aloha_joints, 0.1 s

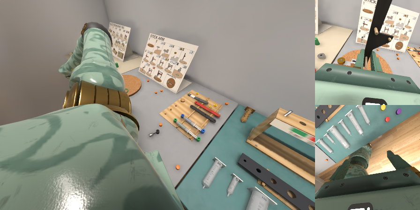R joints 126 58 -75 134 -106 132 -146, 347 -222 256, 0 0 -100, 0 -100 0, 110. L joints -20 107 -102 79 -9 -139 95, 150 769 141, 92 30 -26, 31 -95 0, 19. Torso joints 205. Base. Head 66 46. Camera 160 74 459, 28 64 -72, 91 -41 0
[-0.355, 1.863, -1.776, 1.383, -0.155, -2.421, 1.660, 0.17, 2.197, 1.011, -1.313, 2.344, -1.852, 2.299, -2.550, 1.00, 0.205, 0.000, 0.000, 0.000, 1.151, 0.800]

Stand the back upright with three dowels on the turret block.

[-0.363, 1.809, -1.769, 1.233, -0.171, -2.346, 1.697, 0.00, 2.197, 1.010, -1.313, 2.344, -1.853, 2.299, -2.550, 1.00, 0.205, 0.000, 0.000, 0.000, 1.151, 0.800]
